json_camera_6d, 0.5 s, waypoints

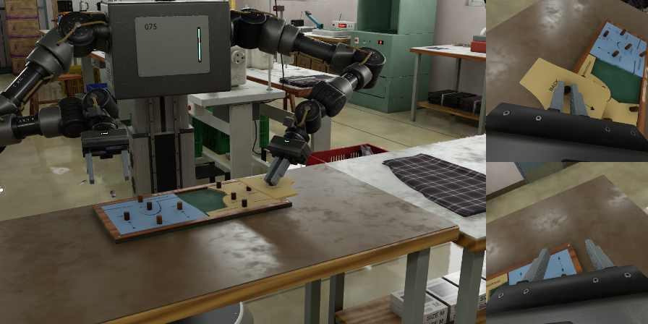R -316 33 1304, 22 84 -50, -96 10 -26, 70. L 76 45 1448, -50 80 -32, -73 -19 65, 12. Camera 563, -1 -95 -30
{"right": {"position": [-0.316, 0.033, 1.304], "rotation": [0.171, -0.538, -0.826, -0.960, 0.097, -0.262], "gripper": 0.070}, "left": {"position": [0.076, 0.045, 1.448], "rotation": [-0.460, -0.561, -0.688, -0.735, -0.195, 0.650], "gripper": 0.012}}

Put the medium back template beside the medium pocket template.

{"right": {"position": [-0.317, 0.033, 1.304], "rotation": [0.171, -0.538, -0.826, -0.960, 0.097, -0.262], "gripper": 0.070}, "left": {"position": [-0.083, 0.038, 1.485], "rotation": [-0.448, -0.556, -0.700, -0.747, -0.197, 0.635], "gripper": 0.000}}
